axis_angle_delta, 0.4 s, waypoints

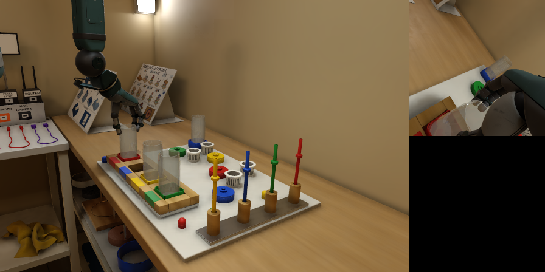R 461 125 142, 1 -4 -100, 95 32 0, 44, tips 16 18 124, 21 76 125, 4 77 125. Base. Camera 137 -797 418, 53 80 -30, 84 -55 2

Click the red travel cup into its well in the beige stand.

position: -0.1 0.2 -1.8; rotation: -0.05 0.06 1.00 0.5; gripper: 2.7; thumb: 0.4 4.6 -1.8; index: -0.1 -3.2 -1.0; middle: 0.1 -1.7 -0.5
base: 0.0 0.0 0.0
